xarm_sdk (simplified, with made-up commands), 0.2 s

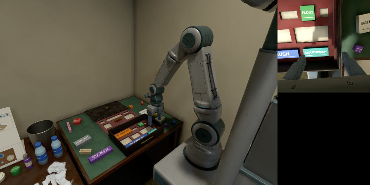R 388 -16 93, 0 0 -100, 3 -100 0, 78. Base. Camera -130 566 638, 69 -59 -41, -64 -77 2
arm.set_servo_cartesian([387.9, -16.0, 92.8, 179.8, 0.0, 1.8])
arm.set_gripper_position(605)
base.move(0.0, 0.0, 0.0)

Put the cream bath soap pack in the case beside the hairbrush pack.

arm.set_servo_cartesian([408.9, -59.0, 94.7, 179.8, 0.0, 3.8])
